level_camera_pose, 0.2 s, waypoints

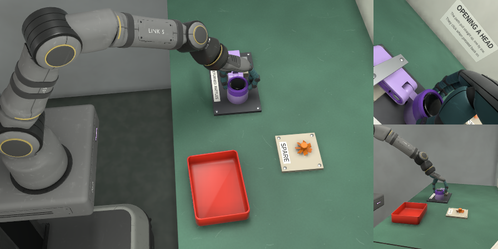R 66 924 802, 2 100 0, 100 -2 6, 45, tips 13 9 105, 18 67 105, 3 67 105. Camera 979, -5 80 59, 100 7 0
R516731450502600500600498506045t500500500i500500500m500500500

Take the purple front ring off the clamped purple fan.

R517723449502600500600498506030t502537489i499473493m501485496
